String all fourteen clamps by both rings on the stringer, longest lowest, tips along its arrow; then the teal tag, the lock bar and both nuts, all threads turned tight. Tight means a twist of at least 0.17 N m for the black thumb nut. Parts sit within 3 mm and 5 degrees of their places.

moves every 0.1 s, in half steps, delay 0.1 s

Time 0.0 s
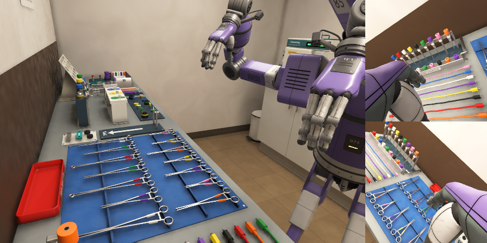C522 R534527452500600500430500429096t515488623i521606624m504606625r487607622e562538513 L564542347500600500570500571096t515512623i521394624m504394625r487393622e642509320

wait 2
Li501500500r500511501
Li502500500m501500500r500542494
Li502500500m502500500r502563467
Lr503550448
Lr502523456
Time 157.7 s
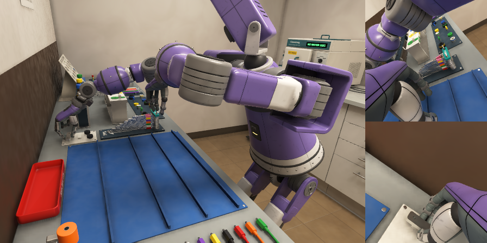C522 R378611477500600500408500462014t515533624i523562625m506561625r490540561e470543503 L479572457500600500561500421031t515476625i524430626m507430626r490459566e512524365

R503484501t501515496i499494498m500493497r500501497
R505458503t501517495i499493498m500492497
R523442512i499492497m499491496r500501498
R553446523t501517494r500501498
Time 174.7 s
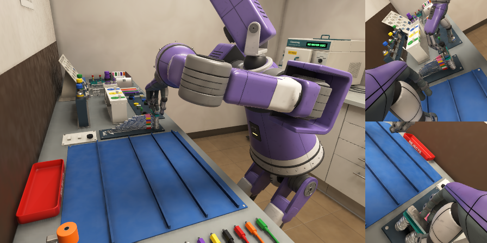C522 R472587519500600500426500432031t516525624i524570625m506572626r490540566e551572555 L479572457500600500561500421031t515476625i524430626m507430626r490459566e512524365

R459502544m499493499
R457502530m499490498
R463502508i498493499m500496499
R474500483i499495499m500500499
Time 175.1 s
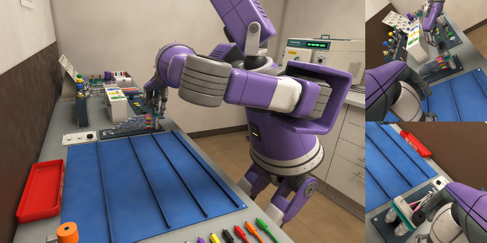C522 R465587526500600500426500432032t515524624i524573626m506570625r490540566e546570556 L479572457500600500561500421031t515476625i524430626m507430626r490459566e512524365

R484500469i500499500m500502501
R506500458e501494502
R528500456e516502499
R537500463e524508497
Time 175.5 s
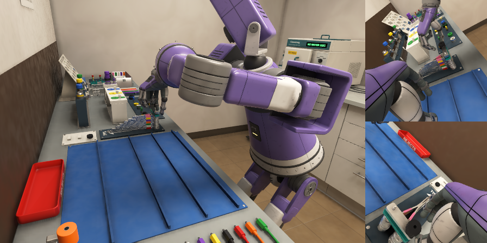C522 R462587520500600500426500432032t513523624i524569625m506570626r490540566e543568557 L479572457500600500561500421031t515476625i524430626m507430626r490459566e512524365

R538500475t508505500
R534498500t506508500
R532500521t502503500
R516500531t499500500
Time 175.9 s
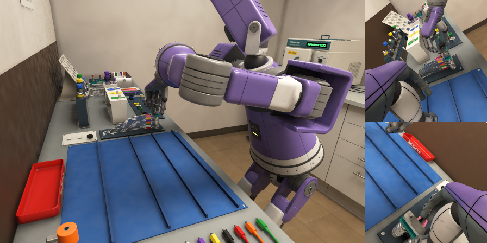C522 R469587516500600500426500432031t516524624i524569625m506570626r490540566e548570556 L479572457500600500561500421031t515476625i524430626m507430626r490459566e512524365

R498502534
R475500539m500497499
R459502544m499492498
R457502528m499490497
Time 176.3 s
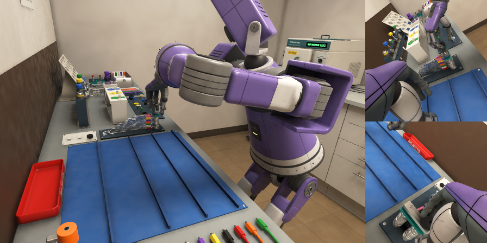C522 R470587522500600500427499432035t515524624i524571626m507577627r490540566e550571555 L479572457500600500561500421031t515476625i524430626m507430626r490459566e512524365

R461502508i498493499
R472500484i499495499m500501500
R484498469i500499500
R508500460i500501500
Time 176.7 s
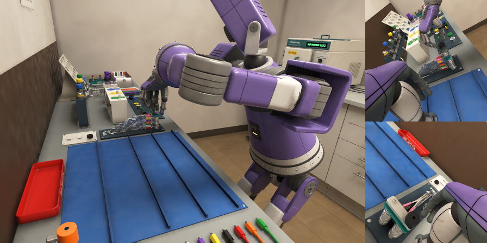C522 R462587524500600500426500432030t515524624i523569625m506568624r490540566e544568557 L479572458500600500561500421031t515476625i524430626m507430626r490459566e512524365

R528500456
R539500463
R538500475t508505500
R534500500t507508500
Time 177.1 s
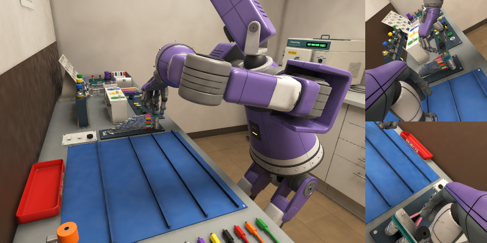C522 R466587517500600500426500432038t510517624i524570625m506570625r490540566e545569556 L479572458500600499561500421031t515476625i524430626m507430626r490459566e512524365

R530500522t502503500
R517500533t500501500
R498500534t499499500
R475500539t499499500
